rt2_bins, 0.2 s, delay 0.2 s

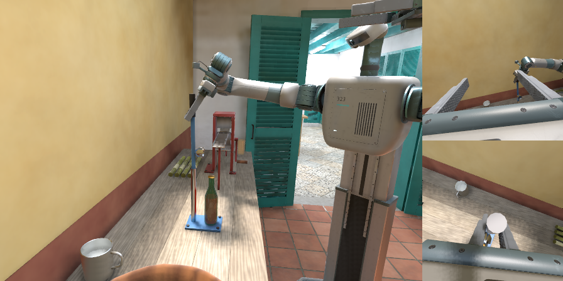R 606 -458 496, 45 -27 -85, -51 -86 -1, 26. L 452 82 812, 60 -80 -8, -80 -60 1, 128. Camera 1174 420 640, -60 -76 -23, -79 62 2

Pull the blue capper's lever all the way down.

0 104 152 116 125 139 124 209 128 128 128 128 128 128 0
